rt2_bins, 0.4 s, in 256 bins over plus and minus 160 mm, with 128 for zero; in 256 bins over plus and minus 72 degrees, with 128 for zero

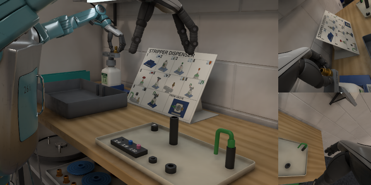R 502 -281 334, 0 0 -100, 100 0 0, 96, tips 15 -12 123, 21 106 124, 4 106 125. L 426 692 246, 0 0 -100, -93 37 0, 23, tips 15 -28 125, 24 -65 125, 6 -66 126. Base. Camera 396 -869 381, 10 97 -23, 100 -10 1

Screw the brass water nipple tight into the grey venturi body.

0 128 128 128 128 128 128 0 128 128 128 128 128 128 128 128 128 128 128 128 128 129 150 157 128 134 127 128 123 128 128 124 127 128 128 128
